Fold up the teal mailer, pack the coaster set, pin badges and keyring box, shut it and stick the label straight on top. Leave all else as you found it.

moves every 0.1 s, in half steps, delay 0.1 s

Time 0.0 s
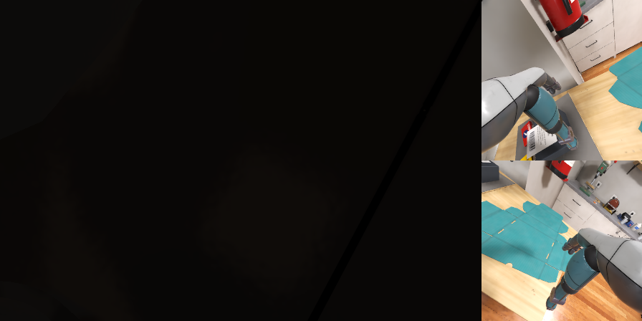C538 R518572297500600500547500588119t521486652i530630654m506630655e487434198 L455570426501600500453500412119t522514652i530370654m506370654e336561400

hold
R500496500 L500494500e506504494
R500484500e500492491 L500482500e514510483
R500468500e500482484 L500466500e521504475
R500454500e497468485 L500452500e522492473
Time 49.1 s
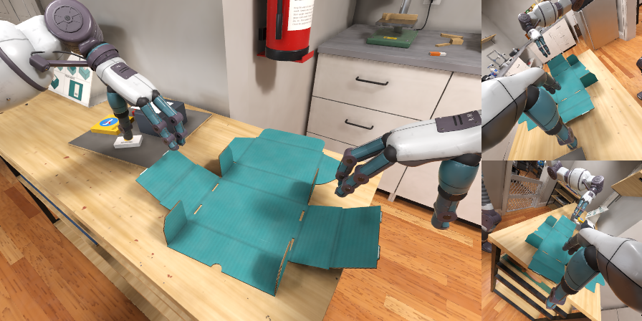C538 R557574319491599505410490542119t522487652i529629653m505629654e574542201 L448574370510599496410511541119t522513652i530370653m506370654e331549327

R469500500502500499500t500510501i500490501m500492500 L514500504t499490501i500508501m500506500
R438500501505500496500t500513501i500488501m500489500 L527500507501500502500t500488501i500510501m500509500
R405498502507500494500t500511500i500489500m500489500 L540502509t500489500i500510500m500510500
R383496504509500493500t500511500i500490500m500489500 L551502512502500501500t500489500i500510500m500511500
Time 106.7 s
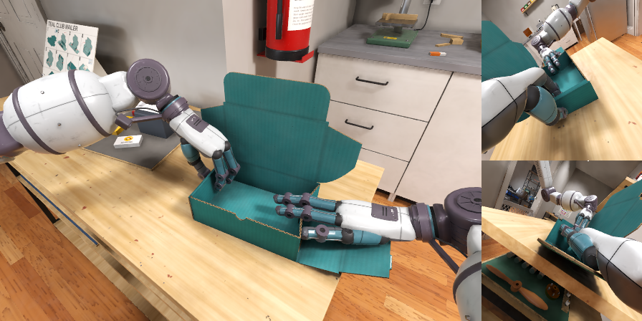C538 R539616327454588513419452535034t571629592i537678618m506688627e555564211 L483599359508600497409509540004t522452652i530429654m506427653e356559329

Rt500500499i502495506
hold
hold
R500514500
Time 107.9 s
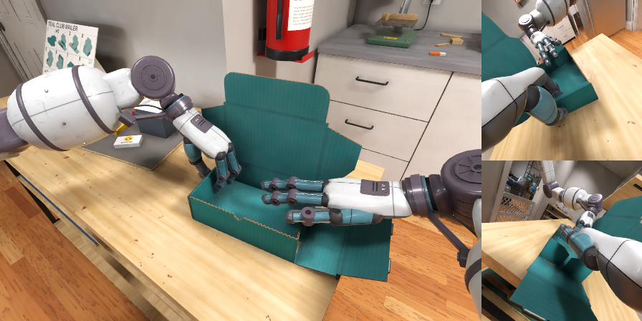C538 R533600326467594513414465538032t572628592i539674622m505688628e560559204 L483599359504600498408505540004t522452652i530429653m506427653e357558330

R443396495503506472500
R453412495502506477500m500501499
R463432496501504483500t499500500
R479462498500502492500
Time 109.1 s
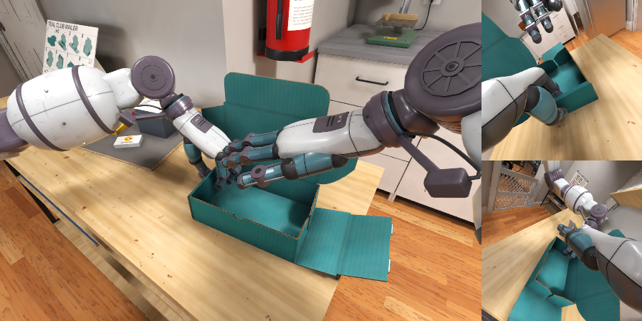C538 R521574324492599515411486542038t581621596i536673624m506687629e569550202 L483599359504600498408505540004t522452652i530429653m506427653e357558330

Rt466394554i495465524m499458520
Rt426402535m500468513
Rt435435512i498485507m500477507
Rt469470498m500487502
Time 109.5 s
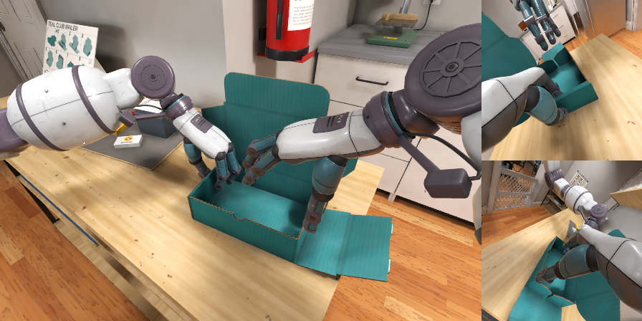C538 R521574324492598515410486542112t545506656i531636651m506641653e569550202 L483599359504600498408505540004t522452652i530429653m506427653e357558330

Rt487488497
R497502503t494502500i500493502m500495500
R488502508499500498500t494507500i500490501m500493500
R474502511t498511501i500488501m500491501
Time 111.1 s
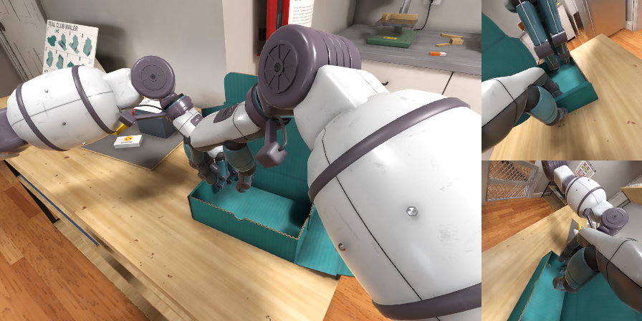C538 R490577337503599516410495544038t522528654i530584655m506588655e558558222 L483599359504600498408505540004t521452652i530429654m506427653e357558330

R466514518501500498500t500504500m500495500
R471514516t500504500m500496500
R477516515t500503499i500496499m500497499
R480516512t500501500i500501500m500499500
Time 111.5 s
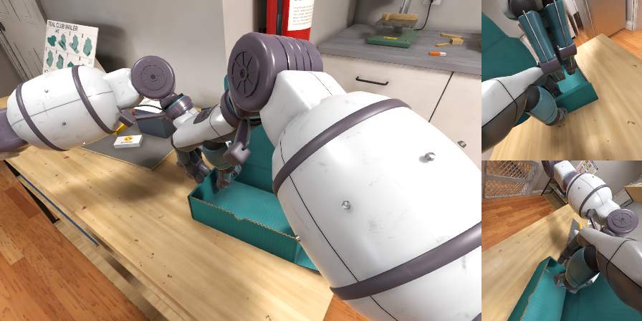C538 R483579341504598517410496544026t522534654i530580655m506581655e554560228 L483599359504600498408505540004t521452652i530429653m506427653e357558330

R484514511t500501500i500501500
R490508509
Rm500499500
R501502502
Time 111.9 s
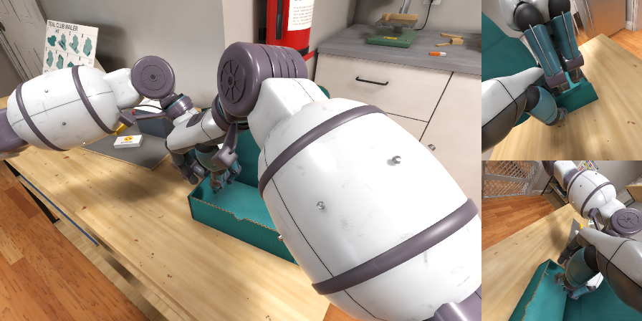C538 R480581342504598517410496544024t522536653i530580655m506581655e551562230 L483599359504600498408505540004t521452652i530429654m506427653e357558330

hold
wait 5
R502510499500502500500
R502520499
R501522502
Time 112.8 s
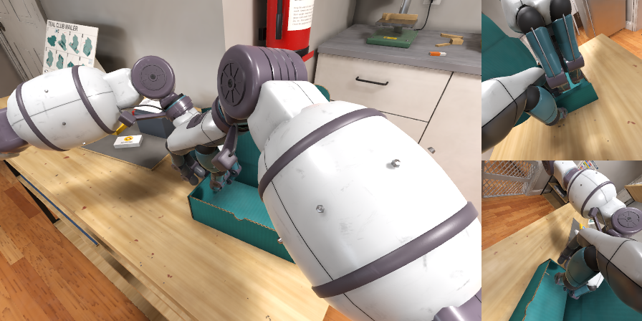C538 R480583342504598517411496545024t522536653i530580655m506580655e551562229 L483599359504600498408505540004t521452652i530429653m506427653e357558330

R501518504
R501516502
R502516499
R502520501
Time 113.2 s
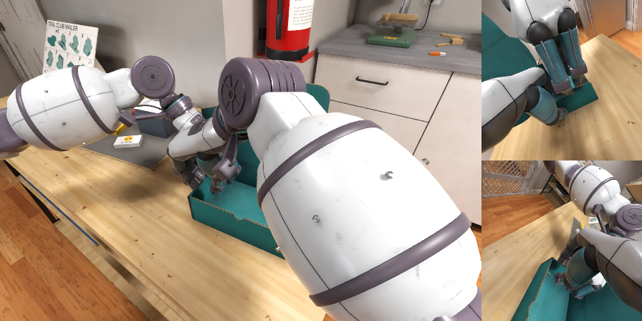C538 R480585342504598518411496545024t522536653i529581655m506580655e551563228 L483599359504600498408505540004t521452652i530429654m506427653e357558330

R502524501i501499500
R502524501497500497500
hold
hold
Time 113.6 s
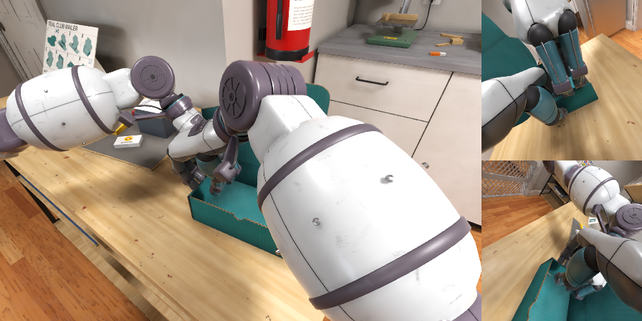C538 R480585343503598518411495545024t522536653i529580654m506580655e550563228 L483599359504600498408505540004t521452652i530429654m506427653e357558330

R506526498
R506530498
R506532498
Ri501499501
hold
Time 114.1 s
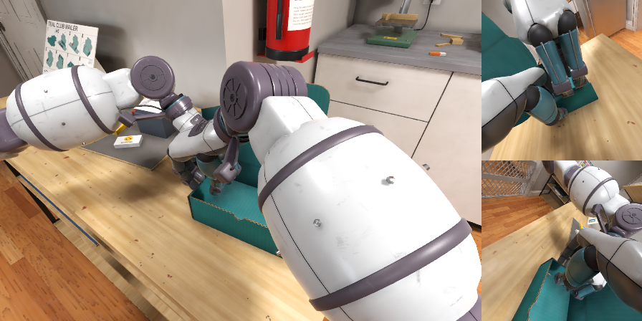C538 R480586343502598518411494545024t522536653i529580654m506580655e550563228 L483599359504600499408505540004t521452652i530429654m506427653e357558330

hold
R506514500
R506500500
R506494500i501497500m500501500
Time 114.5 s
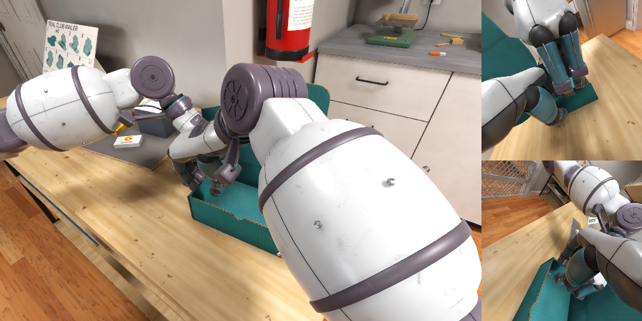C538 R480586342503598518411494545024t522536653i530582655m506580654e551564227 L483599359505600498408505540004t521452652i530429653m506427653e357558330

R506490498
R508492498i500495499
R508500498i500495499
R504510501i500500499
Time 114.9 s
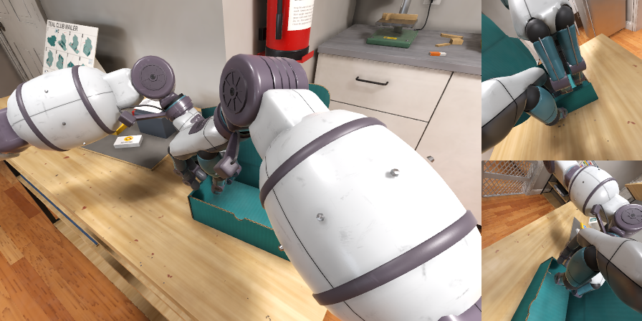C538 R481584342504598517411496545024t522536653i531580655m506580654e552562228 L483599359504600498408505540004t521452652i530429654m506427653e357558330

R501518502i499501500
R499520502i499502500
R498518501
R500514500i500503500
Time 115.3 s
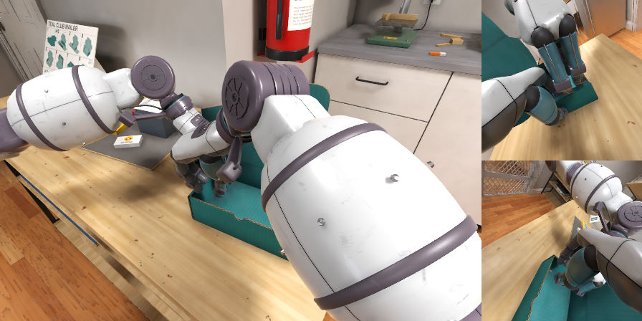C538 R482586342505598517411497545023t522536653i530577654m506581654e551563227 L483599359504600498408505540004t521452652i530429654m506427653e357558330

Ri500505501
hold
Ri501506502
R499512502
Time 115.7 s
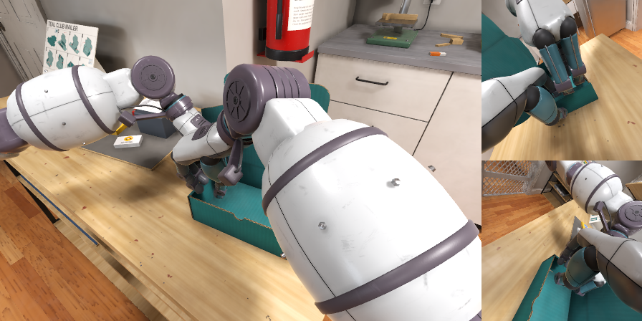C538 R482587342504598517411496545022t522536653i529577654m506580654e551563227 L483599359504600498408505540004t521452652i530429654m506427653e357558330

R499516502i501507502
R498520501
Ri500507502
Ri500507501
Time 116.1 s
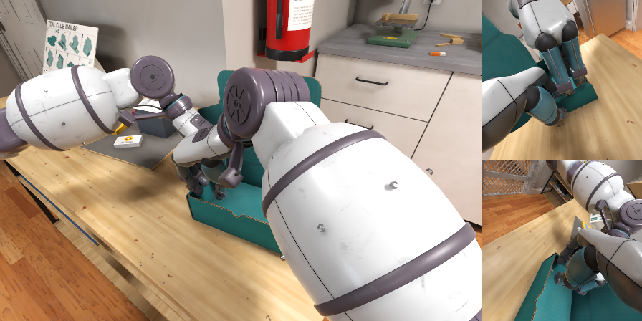C538 R482588342504598517411496545023t522536653i530578655m506579654e551563226 L483599359504600498408505540004t521453652i530430653m506428653e356558330

Ri500507501m500501501
Lt501479492i499512495m500505498
R499510502i500507501
R499514502m500502501
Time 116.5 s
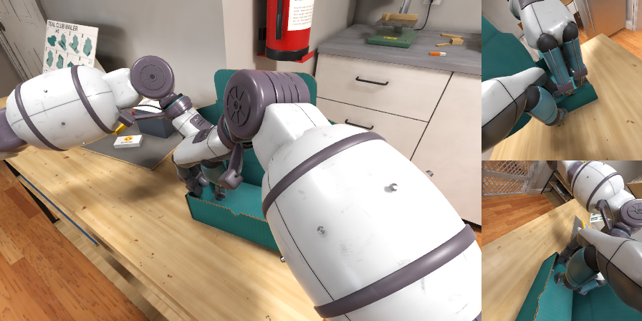C538 R482588342504598517411496545024t522536653i530580655m506580654e551563226 L483599359504600498408505540004t521453652i530430653m506428653e356558330

R499518502
hold
Ri501504501 Lt502477491
hold
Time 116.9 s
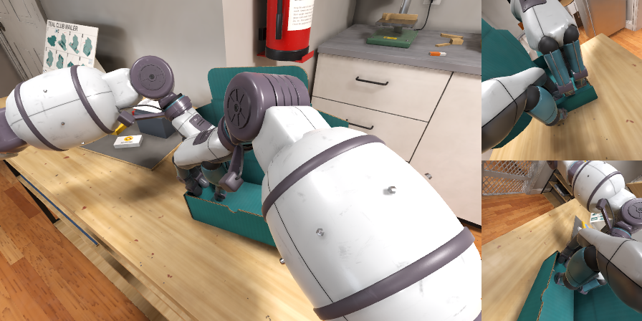C538 R482589342504598518411496545025t522536653i530582655m506580654e551564226 L483599359504600499408504540004t521454652i530431653m506429653e356558330

Ri501503501
hold
R498506501i500502500
R500496500
R502484499i500502500
R501472498m499503501
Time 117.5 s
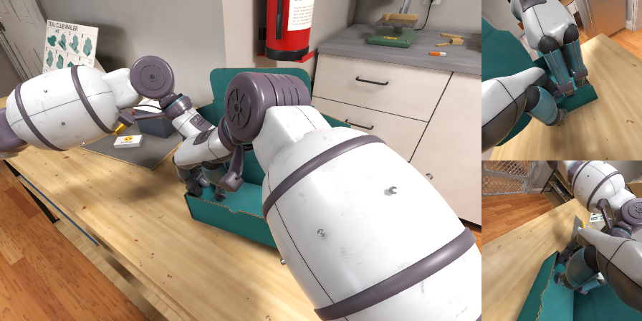C538 R482589341504598517411496545024t522536653i530582655m506580654e551564226 L483599359504600498408504540004t521454652i530431653m506429653e356558330

R498468494500506500500i500502501m500501500
R496470493501514502500i500500501m500499499
R493480490499530504500i500497500
R492492488500544506500i500497499
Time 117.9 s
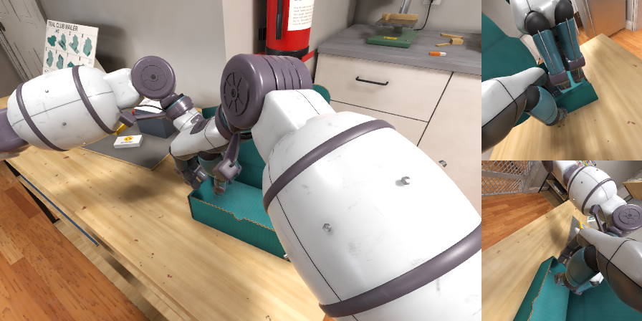C538 R482583340505598517413496549026t522536653i530584656m506582655e552562226 L483599359504600498408505540004t521452652i530429653m506427653e357558330

R489500484500552508500e467542457
R489500484502554508500e457548458
R488500487502556506500
R490500488502556506500
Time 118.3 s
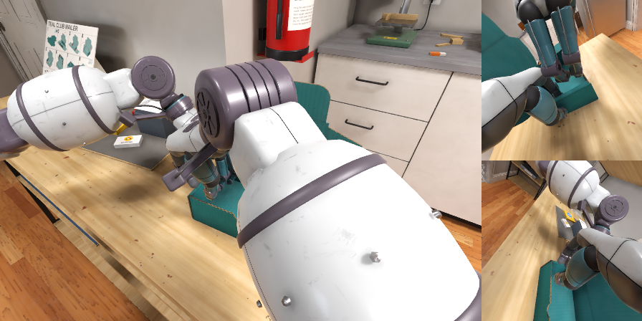C538 R480581337505599515435492576024t522536653i530580655m506581654e546570219 L483599359504600498408505540004t521452652i530429653m506427653e357558330

R489502491502556506500
R490504493502556506500
R489504499502556506500
R491506505502556506500
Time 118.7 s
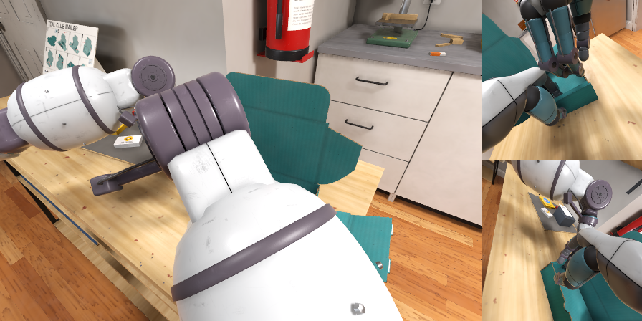C538 R478581335506599514471488595024t522536653i530580655m506581654e534579214 L483599359504600498408505540004t521452652i530429653m506427653e357558330

R492508509502556506500
R492508509500556506500
R490508509499556504500
R490506509501554504500e418522519
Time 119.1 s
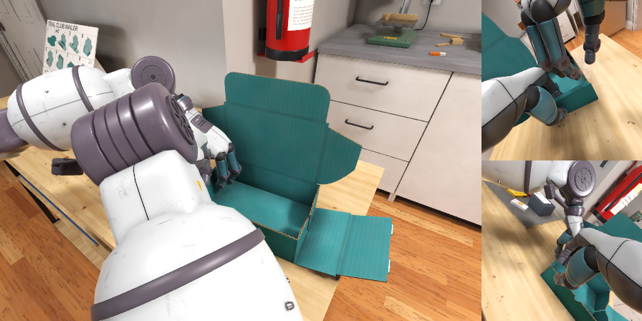C538 R476582336505599512511487599024t522536653i530580655m506581654e516588214 L483599359504600498408505540004t521452652i530429653m506427653e357558330

R492506509501544502500e455510523
R496506507501532502500e493498525
R499506504500518500500
hold
